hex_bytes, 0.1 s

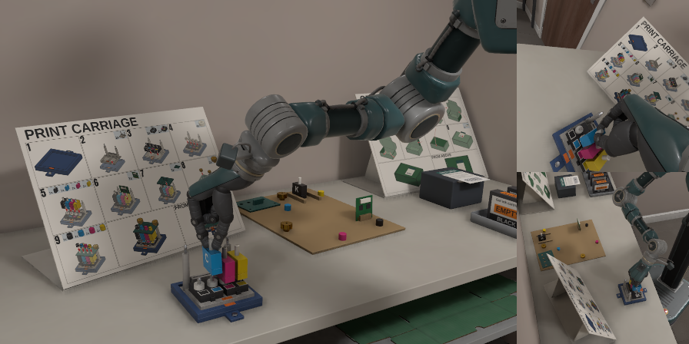R -72 333 802, 0 100 0, -87 -1 50, 0, tips 15 37 124, 16 55 126, 7 44 66, -10 37 59, -21 41 52. Base. Camera 445, 0 26 97, 100 -1 0

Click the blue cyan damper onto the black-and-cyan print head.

8088058168028027B3FF4800800800800800800800800800800800800800800800800800800
